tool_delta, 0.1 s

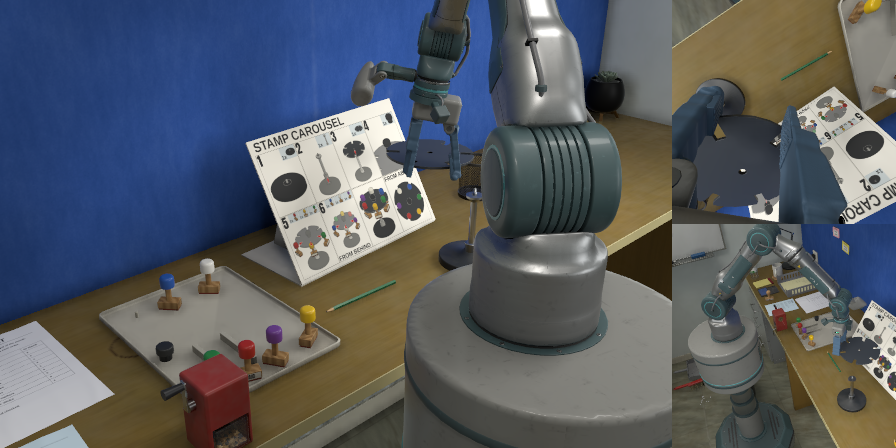R 136 519 1323, -18 98 -2, -98 -18 9, 70. Base. Camera 755, -1 43 90, 100 1 0

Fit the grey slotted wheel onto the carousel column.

R484453492501497510491 B500500500
